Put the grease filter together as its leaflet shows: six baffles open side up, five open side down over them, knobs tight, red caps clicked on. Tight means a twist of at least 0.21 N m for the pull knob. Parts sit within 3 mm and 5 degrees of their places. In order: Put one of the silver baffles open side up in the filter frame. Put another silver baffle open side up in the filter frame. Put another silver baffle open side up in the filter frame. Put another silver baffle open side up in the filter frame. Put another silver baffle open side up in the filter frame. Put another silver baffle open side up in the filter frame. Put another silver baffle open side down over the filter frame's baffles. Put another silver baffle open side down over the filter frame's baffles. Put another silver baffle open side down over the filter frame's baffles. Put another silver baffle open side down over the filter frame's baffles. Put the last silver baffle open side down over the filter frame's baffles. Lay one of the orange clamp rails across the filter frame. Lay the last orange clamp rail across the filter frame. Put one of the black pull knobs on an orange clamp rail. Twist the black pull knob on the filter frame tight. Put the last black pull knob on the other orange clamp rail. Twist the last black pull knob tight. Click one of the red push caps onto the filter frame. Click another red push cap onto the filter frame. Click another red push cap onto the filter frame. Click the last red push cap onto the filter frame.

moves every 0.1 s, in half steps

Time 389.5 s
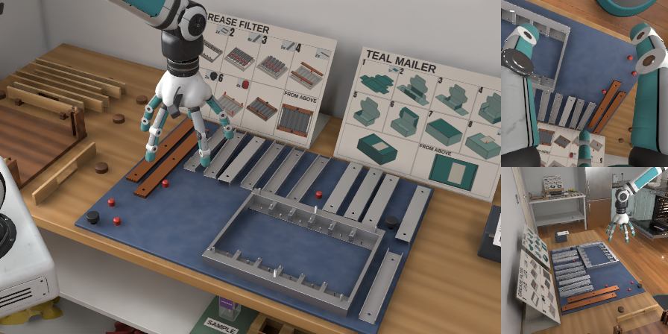C536 R473684521500600500448500586158t500410647i585472647m553573647r447573647l415472647e416568456

R500498497i498501500
Ri496502501
Ri486504504
Ri486504504
Ri486504504
Ri486505503
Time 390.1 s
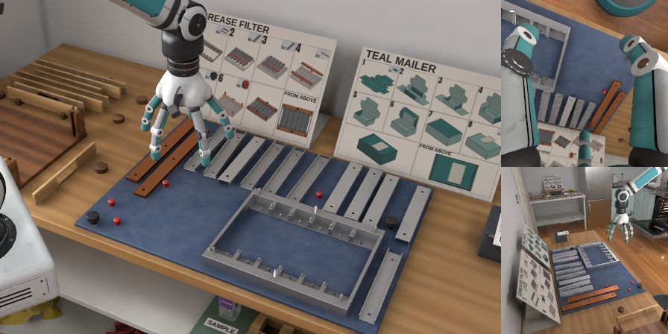C536 R473684521500600500448500586158t500410647i571477651m553573647r447573647l415472647e416568456

Ri486505502
Ri486505501
Ri486505501
Ri486504500
Ri486504499
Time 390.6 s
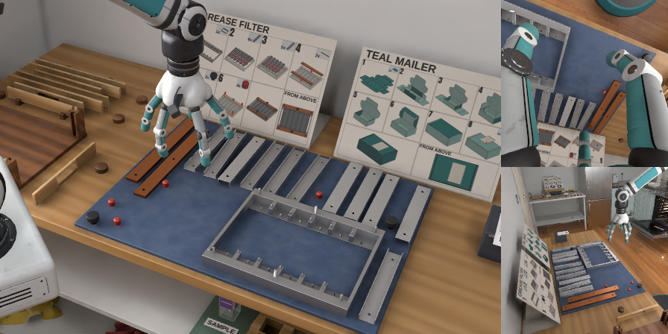C536 R473684521500600500448500586158t500410647i551483653m553573647r447573647l415472647e416568456

Ri486504499
Ri487505498
Ri487505497
Ri487504497
R498498496i487504496
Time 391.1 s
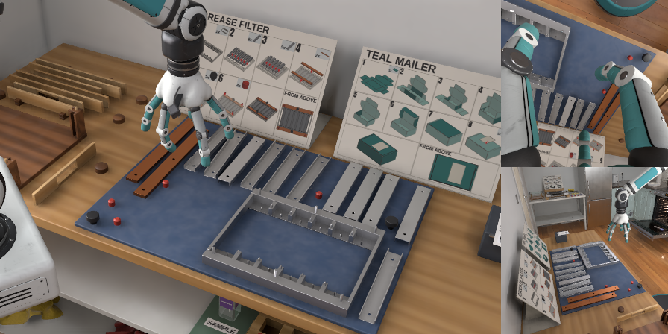C536 R473684521500600500448500586158t500410647i532490650m553573647r447573647l415472647e416568456

R497496494i487504496
Ri488504495
Ri488504494
Ri488504494
Ri489504493
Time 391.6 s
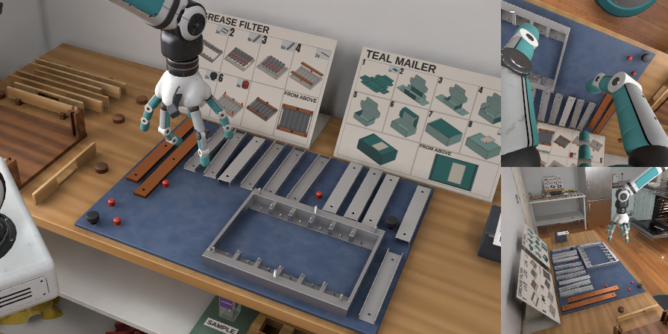C536 R473684521500600500448500586158t500410647i514496643m553573647r447573647l415472647e416568456

Rt500504500i489504493m500500499r500500499l500500499
Rt500515504i489503492m492489504r508489504l513504504
Rt500522506i490503492l513505504
Rt500522505i490503492m492489504r508489504l514505504
Rt500523503i491503491m491488503r509488503l514505503
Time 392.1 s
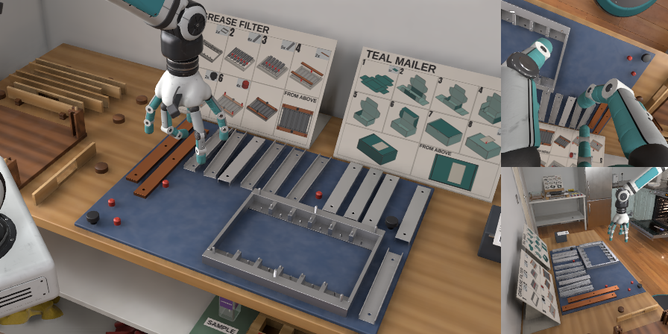C536 R473684521500600500448500586134t500430652i498500632m546563650r454563650l426476650e416568456

Rt500523501i491503491m491488503r509488503l514504503
Rt500524499i492503490m491488502r509488502l514504502
Rt500521497i492503490m491488501r509488501l514504501
Rt500516496i493502490m491488501r509488501l514505501
Rt500512496i493502490m491488500r509488500l514505500
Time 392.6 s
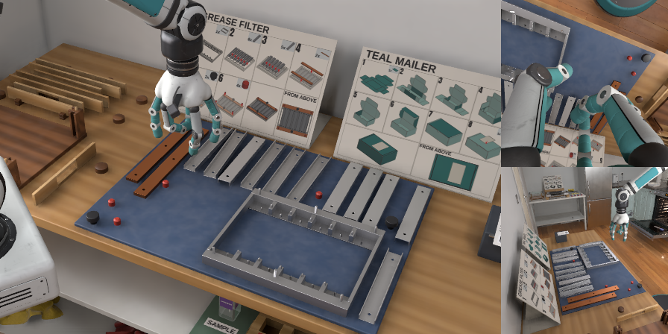C536 R473684521500600500448500586084t500464650i486505618m533546653r467546653l446482653e416568456

Rt500508496i494502489m492488499r508488499l514505499
Ri495502490m493490499r507490499l514504499
Ri497501491m494492498r506492498l514504497
R501500496500498500500i498501493m496494498r504494498l513504497
R501508490500492500500i499500494m497496498r503496498l513504496
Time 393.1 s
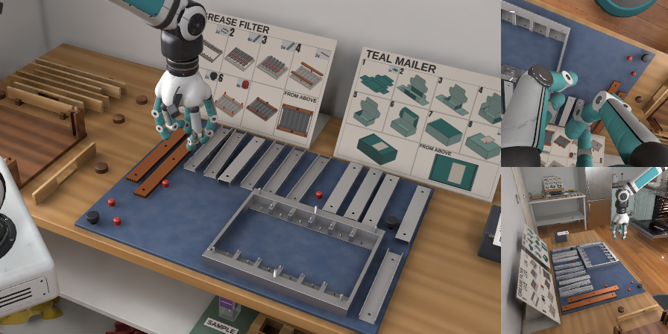C536 R473684521500600500448500585055t500472647i479507604m523531651r477531651l467489651e416568456

R502516486500484500500i500500495m497497498r503497498l513504496
R502520483500474500500i500500495m497497498r503497498l513504495
R504522481500468500500i500500496m497497498r503497498l512504495
R505526480501464499500i500500495m498497497r502497497l512504494
R505528480501464499500i501500496m498497498r502497498l512504494
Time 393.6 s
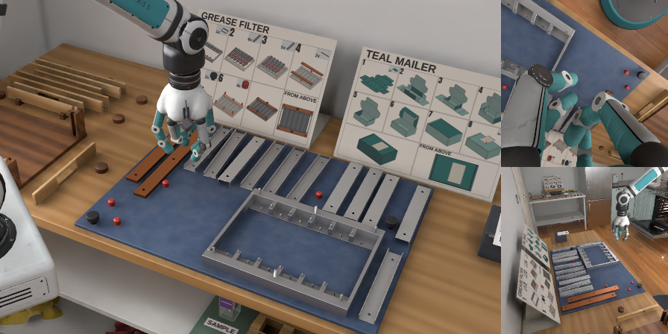C536 R474690517500600500429500570047t500472646i479507597m519527648r481527648l485495644e418568456

R504530479500464500500i501500496l511504493
R504530481500464500500l511504492
R504530481500466500500l510504492
R502532483500470500500l510503492
R501538487l510503491
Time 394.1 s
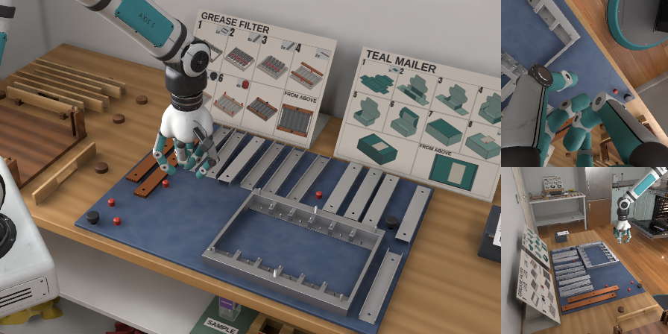C536 R475698513500600500410500545044t500472646i480507593m518525647r482525647l501500633e421570458

R501540493501494499500l509503491
R500524494l509503490
Rl508503490
Rl507502491
R500498497
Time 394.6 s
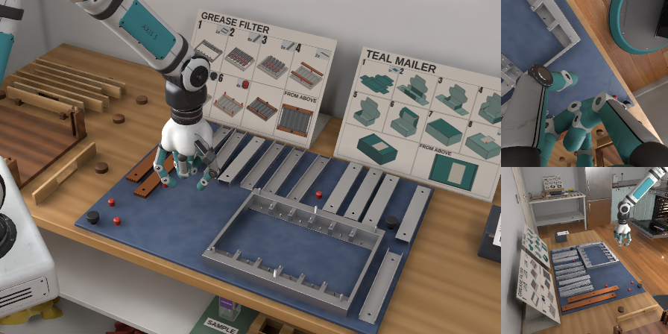C536 R475704512500600500409500542044t500472646i480507592m518525647r482525647l512504620e423571460

B501499500
Rl503501497 B505496500
B514491500
B524485499
B533480499
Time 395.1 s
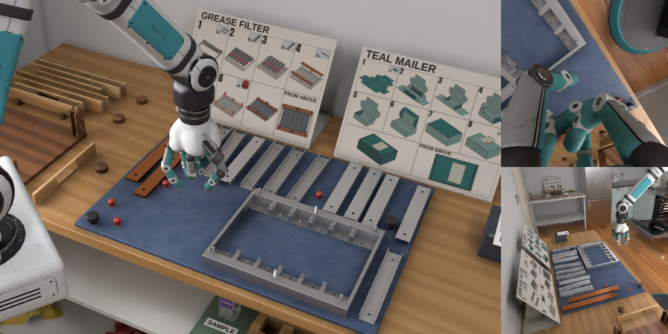C536 R481704512501600500409501542044t500472646i480507592m518525647r482525647l513504620e430571460

B539475499
B545471499
B549468499
B550467499
B550468499
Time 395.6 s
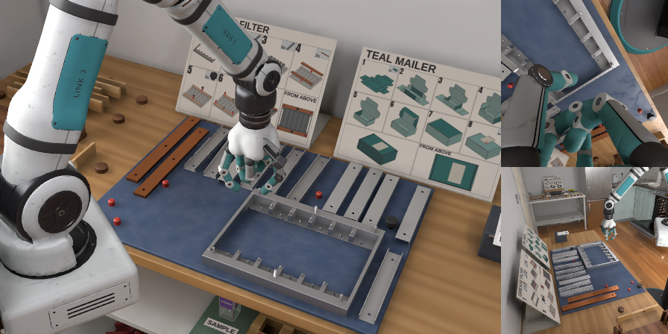C536 R511704511500600500410500543044t500472646i480507592m518525647r482525647l514504620e458571459

B548469499
B545472499
B539475499
B532480499
B523485499
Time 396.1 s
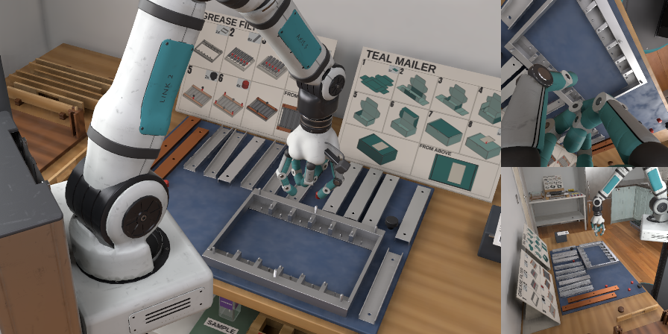C536 R538704510500600500410500543044t500472646i480507592m518525647r482525647l514504620e485571458

B514491499
hold
hold
hold
hold
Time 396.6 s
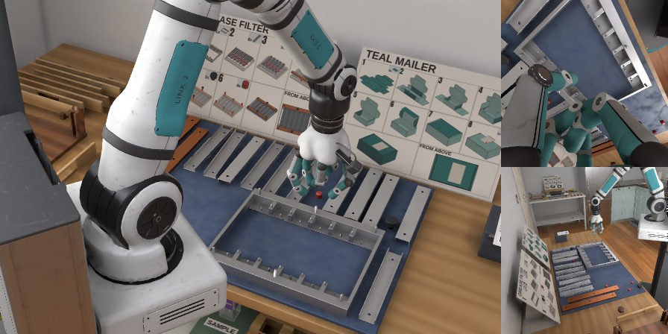C536 R541704509500600500410500543044t500472646i480507592m518525647r482525647l514504620e489571458

hold
hold
hold
hold
R500500497
R500510497e501512501
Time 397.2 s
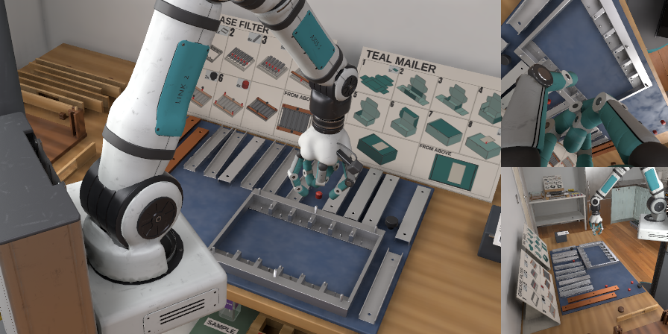C536 R542704509500600500410500543044t500472646i480507592m518525647r482525647l514504620e489571458

R500524497e500528500
R498540496e500540500
R500550497e504546504
R500552497e506546505
R500542497e501542501
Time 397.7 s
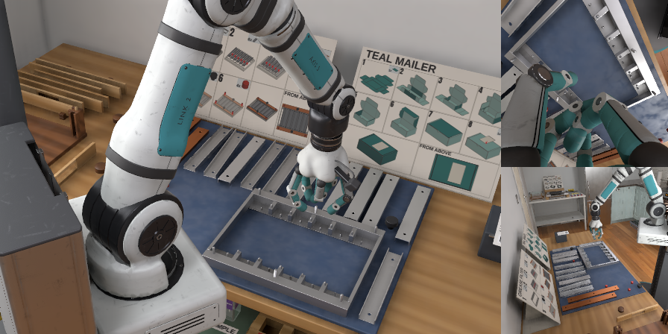C536 R542716510500600500410500543044t500472646i480507592m518525647r482525647l514504620e490581459

R498538496e499540499
R498538496e499542499
R497540497e500544500
R499534499e497540497
R500522497e494532495
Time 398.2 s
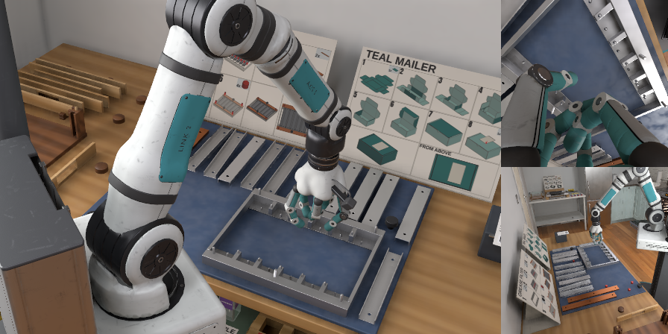C536 R542726509500600500410500543044t500472646i480507592m518525647r482525647l514504620e490592458

R500506497
hold
hold
hold
hold
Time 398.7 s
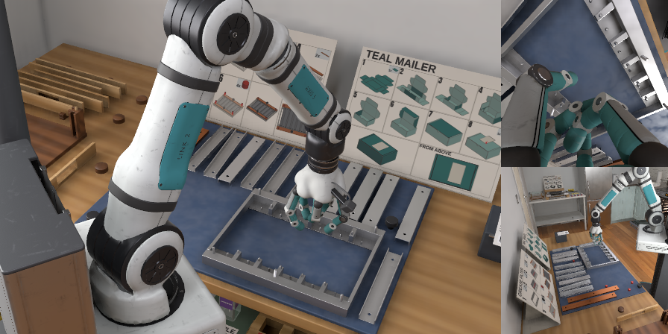C536 R542727509500600500410500543044t500472646i480507592m518525647r482525647l514504620e489594458

R501502523
R502506551
R501512578
R502514592500502500500
R502514600
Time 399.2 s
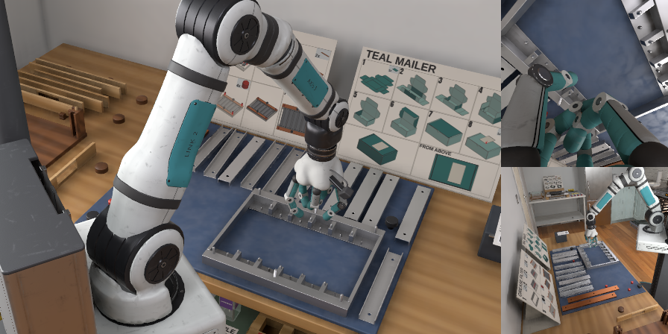C536 R542730525500600500410500544044t500472646i480507592m518525647r482525647l514504620e493599467

R502514603
R502514603
R503516602503502500500
R503514602
R503514602
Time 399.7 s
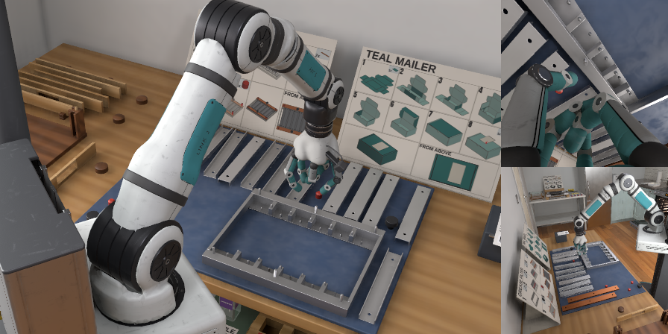C536 R543734553500600500411500545044t500472646i480507592m518525647r482525647l514504620e497611484

R502514603
R502516600
R501522589
R501528572501502499500
R501534545
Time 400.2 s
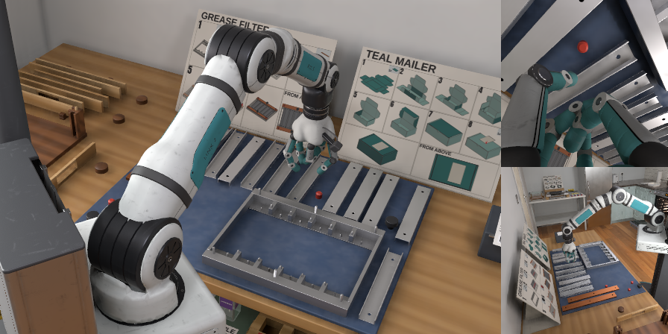C536 R544740578500600499411501545044t500472646i480507592m518525647r482525647l514504620e500630499

R501534520
R500522503501500501500
hold
hold
hold
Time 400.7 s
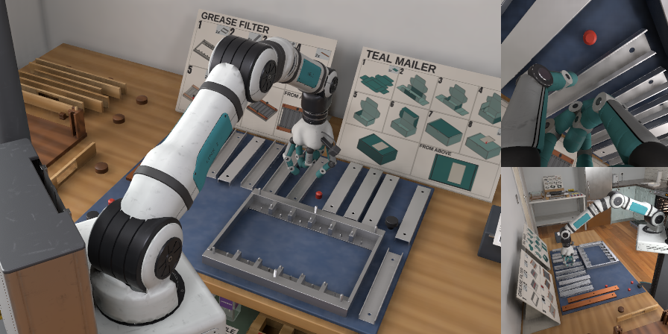C536 R544745581500600500411500546044t500472646i480507592m518525647r482525647l514504620e501635502

R501510499501500499500
R503522500
R501528499
R501522499
R500512497
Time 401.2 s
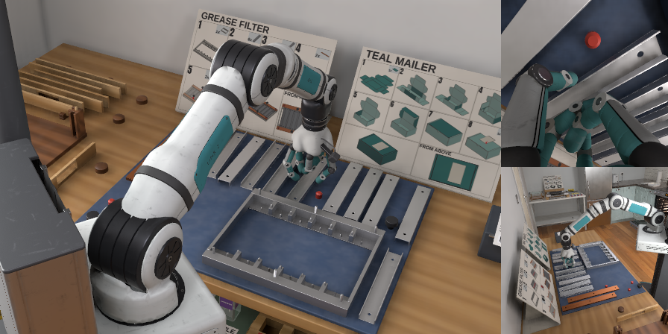C536 R545750581500600500411500546044t500472646i480507592m518525647r482525647l514504620e502638503

hold
hold
Rt500508500m497495499r503495499
Rm497495500r503495500
hold
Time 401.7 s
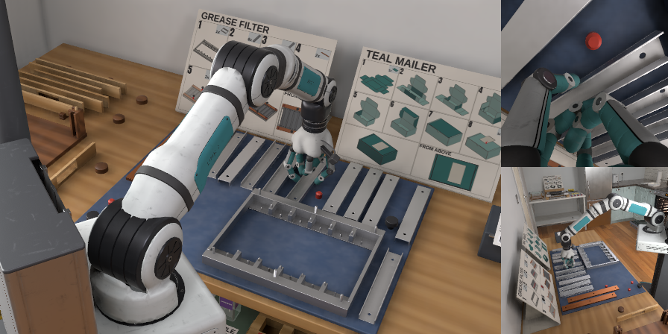C536 R545751581500600500411500546038t500476648i480507592m516523647r484523647l514504620e502638503

Rt500507499m497495500r504495500
Rt500511497m495493498r505492498
Rt500515495m495492497r505491497
Rt500517492m494490495r505489495
Rt500519490m494489495r505488495
Rt500517491m495488495r504488495
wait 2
R500486497
R498470496
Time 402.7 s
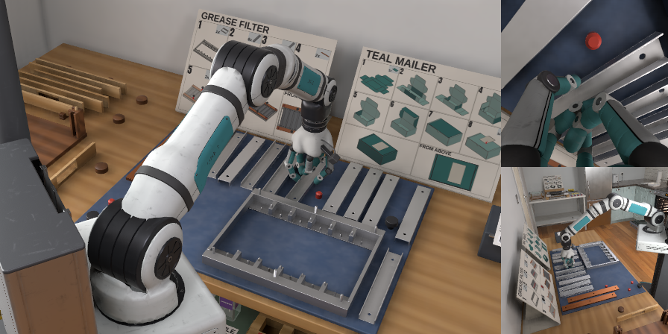C536 R545749581501600500411500546035t500478648i480507592m515523648r485523648l514504620e501636502

R500444494
R501428484500498500500
R508438453498498496500
R516462419497500492500
R519482397495500490500
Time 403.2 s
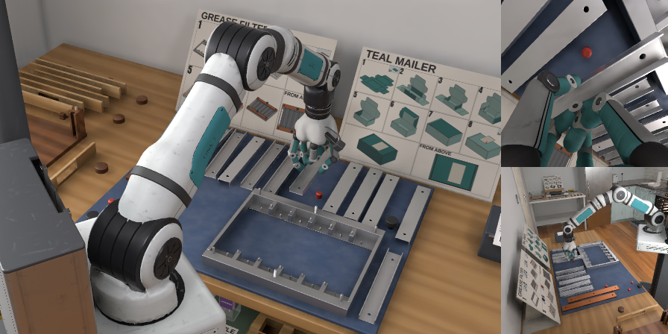C536 R547736570505600499411504545035t500478648i480507592m515523648r485523648l514504620e499621492

R520492390495498490500
R520498390494498492500
R520498390493500490500
R519498392494500489500
R519498392494498489500
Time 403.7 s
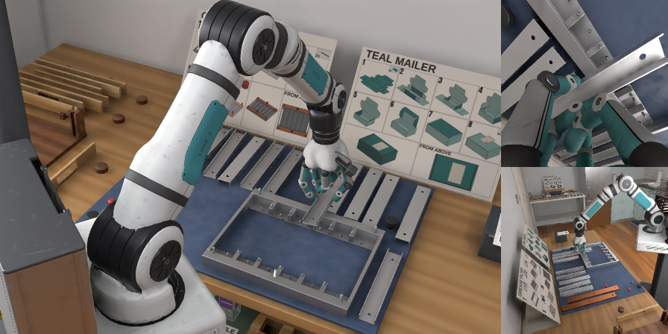C536 R552736544513599495411513544035t500478648i480507592m515523648r485523648l514504620e498610482

R520498390494498492500
R520498390494500492500
R520498390494500489500
R521498393494498489500
R518504405495498490500
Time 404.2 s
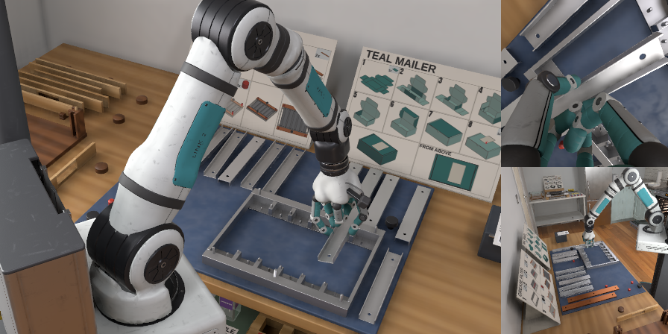C536 R558736515521597491412523542035t500478648i480507592m515523648r485523648l514504620e497602469

R514512420496500493500
R510524449496500496500
R505530474497500497500
R501522490
hold
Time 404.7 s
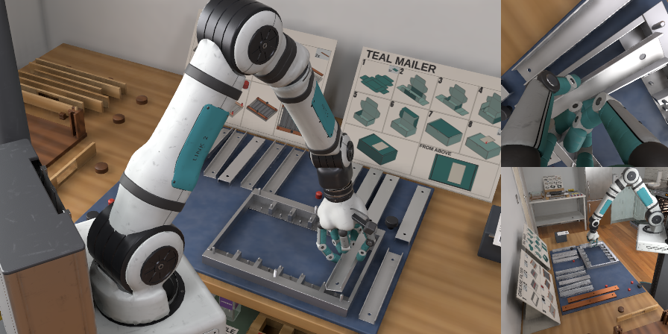C536 R561742503525596489413528541035t500478648i480507592m515523648r485523648l514504620e500602467

hold
hold
R499506499
R499514499
R499518499
